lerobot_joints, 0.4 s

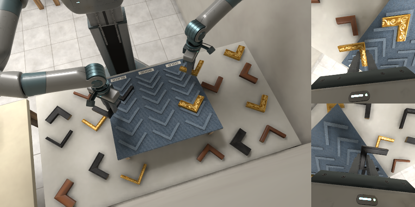R joints 83 21 -102 112 -109 80 -46, 528 -27 174, 13 0 -99, -62 -78 -8, 23. L joints 60 79 -91 136 -124 71 116, 383 394 134, 13 1 -99, 78 -61 9, 23. Torso joints 894. Base. Camera 903 122 1086, -36 6 -93, 20 98 -2
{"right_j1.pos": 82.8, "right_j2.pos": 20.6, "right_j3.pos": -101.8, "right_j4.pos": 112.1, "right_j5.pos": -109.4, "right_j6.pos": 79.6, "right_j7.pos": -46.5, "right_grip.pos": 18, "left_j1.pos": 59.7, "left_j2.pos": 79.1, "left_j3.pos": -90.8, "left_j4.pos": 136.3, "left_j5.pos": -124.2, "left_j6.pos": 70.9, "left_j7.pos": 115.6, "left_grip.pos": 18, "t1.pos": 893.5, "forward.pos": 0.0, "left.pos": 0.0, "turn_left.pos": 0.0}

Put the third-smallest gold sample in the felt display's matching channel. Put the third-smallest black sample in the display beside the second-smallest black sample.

{"right_j1.pos": 76.0, "right_j2.pos": 10.5, "right_j3.pos": -105.8, "right_j4.pos": 115.0, "right_j5.pos": -122.6, "right_j6.pos": 82.5, "right_j7.pos": -29.8, "right_grip.pos": 0, "left_j1.pos": 58.7, "left_j2.pos": 67.1, "left_j3.pos": -89.9, "left_j4.pos": 133.3, "left_j5.pos": -131.0, "left_j6.pos": 74.9, "left_j7.pos": 121.9, "left_grip.pos": 0, "t1.pos": 893.6, "forward.pos": 0.0, "left.pos": 0.0, "turn_left.pos": 0.0}
